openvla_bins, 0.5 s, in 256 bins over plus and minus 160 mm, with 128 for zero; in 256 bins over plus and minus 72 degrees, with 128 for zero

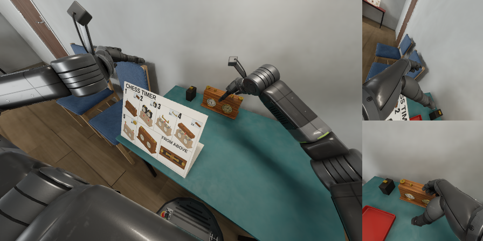R 212 -129 583, -39 35 85, 57 -63 52, 84, tips 15 -3 124, 21 97 125, 4 96 125, -12 97 122, -27 94 107. L -182 -226 422, 53 -38 76, 83 44 -35, 96, tips 15 12 123, 21 -106 124, 4 -106 125, -13 -107 122, -28 -104 102. Base. Camera 1346, -3 -65 -76

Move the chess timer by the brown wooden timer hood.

141 96 163 128 128 128 223 128 128 128 128 128 128 128 128 128 128 128 128 128 128 128 128 128 128 128 128 128 255 128 128 128 128 128 128 128 128 128 128 128 128 128 128 128 128 128 128
